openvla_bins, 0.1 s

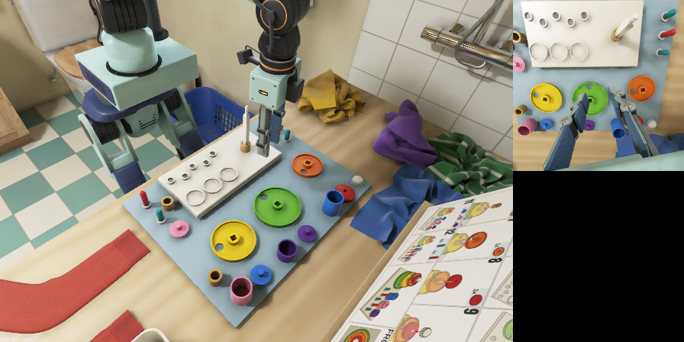R 28 -67 695, -5 66 75, 49 -64 60, 40. Base. Camera 634, 4 -68 -74

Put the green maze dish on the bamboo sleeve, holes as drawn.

133 145 130 127 133 134 74 128 128 128
